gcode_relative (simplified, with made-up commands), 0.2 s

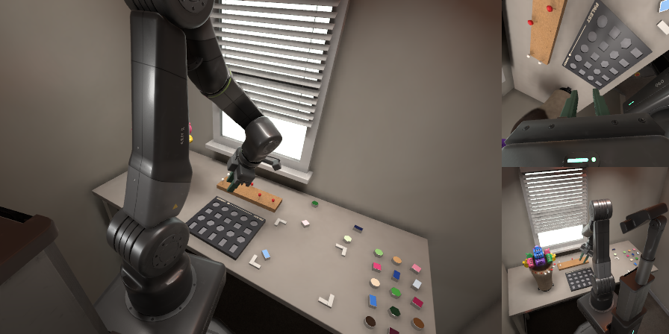R 376 -66 191, 10 43 -90, -89 -35 -27, 28. Base. Camera -204 -259 672, 81 18 -56, 26 -96 6

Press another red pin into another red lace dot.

G91 G1 X25.9 Y-35.0 Z-18.0 A4.0 B3.2 C-4.6 S27.8
